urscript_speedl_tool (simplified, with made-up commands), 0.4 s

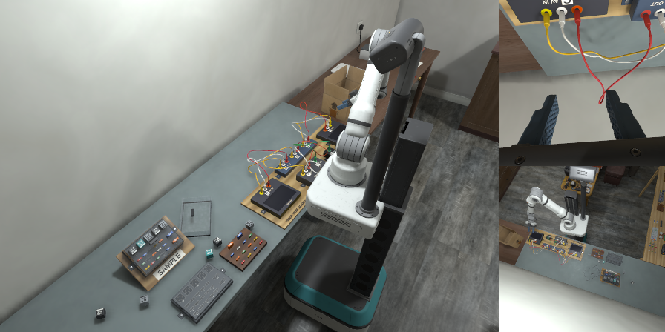R 452 1039 1574, -60 65 46, -62 -1 -79, 50. Base. Camera 1279, -3 68 73, 100 4 0

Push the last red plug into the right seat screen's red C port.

halt
